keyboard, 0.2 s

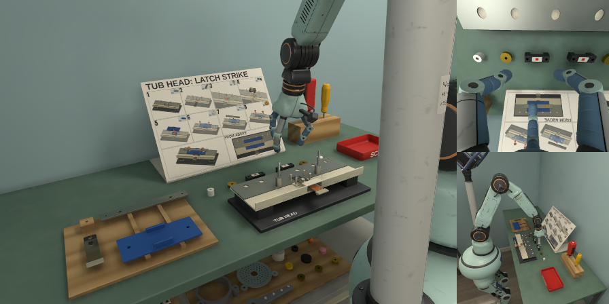R 148 328 849, -10 98 17, -100 -10 1, 77, tips 0 -47 147, 41 23 147, -40 23 147. Base. Camera 422, -2 39 92, 100 4 0

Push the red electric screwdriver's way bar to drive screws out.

> d24 r31 w16 z55 thumb 0 -21 0 index 19 11 0 middle -19 11 0
